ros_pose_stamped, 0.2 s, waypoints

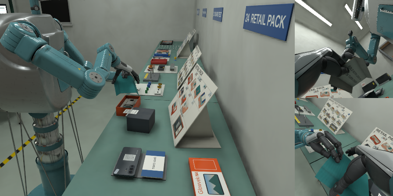R 437 86 159, -7 27 -96, 99 12 -4, 96, tips 12 -19 120, 23 118 118, 4 122 123. L 436 116 174, -10 -97 -21, -4 21 -98, 0, tips 15 -42 124, 20 -53 125, 5 -53 124. Base. Camera 410 -1138 537, 12 92 -37, 99 -13 -1
right_pose: {position: {x: 0.4369, y: 0.0857, z: 0.1588}, orientation: {x: -0.659, y: -0.739, z: -0.079, w: 0.116}}
right_gripper: {position: 0.0960}
right_thumb: {thumb_x: 0.0117, thumb_y: -0.0192, thumb_z: 0.1199}
right_index: {index_x: 0.0226, index_y: 0.1184, index_z: 0.1183}
right_middle: {middle_x: 0.0040, middle_y: 0.1217, middle_z: 0.1228}
left_pose: {position: {x: 0.4362, y: 0.1161, z: 0.1741}, orientation: {x: -0.015, y: -0.777, z: 0.628, w: 0.052}}
left_gripper: {position: 0.0000}
left_thumb: {thumb_x: 0.0151, thumb_y: -0.0419, thumb_z: 0.1242}
left_index: {index_x: 0.0202, index_y: -0.0526, index_z: 0.1253}
left_middle: {middle_x: 0.0048, middle_y: -0.0527, middle_z: 0.1242}
base: {forward: 0.0000, left: 0.0000, turn_left: 0.000}

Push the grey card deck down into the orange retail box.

right_pose: {position: {x: 0.4368, y: 0.0857, z: 0.1585}, orientation: {x: -0.659, y: -0.739, z: -0.078, w: 0.116}}
right_thumb: {thumb_x: 0.0127, thumb_y: -0.0122, thumb_z: 0.1229}
right_index: {index_x: 0.0216, index_y: 0.1059, index_z: 0.1238}
right_middle: {middle_x: 0.0040, middle_y: 0.1092, middle_z: 0.1262}
left_thumb: {thumb_x: 0.0192, thumb_y: -0.0670, thumb_z: 0.1124}
left_index: {index_x: 0.0197, index_y: -0.0366, index_z: 0.1180}
left_middle: {middle_x: 0.0049, middle_y: -0.0458, middle_z: 0.1208}
